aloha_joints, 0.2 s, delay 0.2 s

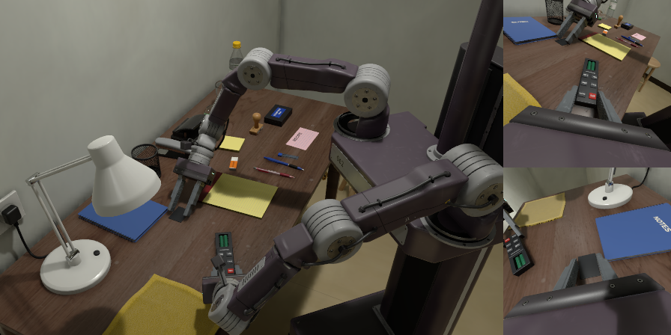R joints 38 80 74 77 53 33, 544 -306 17, 55 55 -63, 71 -71 0, 42. L joints -2 94 45 59 73 43, 484 -45 18, -20 -82 -54, -97 24 0, 43. Torso joints 672. Camera 679 677 918, -27 -75 -61, -94 33 1
[-0.039, 1.637, 0.777, 1.038, 1.272, 0.752, 0.39, 0.659, 1.405, 1.285, 1.341, 0.919, 0.573, 0.38, 0.672]

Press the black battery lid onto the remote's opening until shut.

[-0.039, 1.634, 0.784, 1.038, 1.271, 0.750, 0.34, 0.654, 1.316, 1.379, 1.341, 0.917, 0.566, 0.34, 0.671]
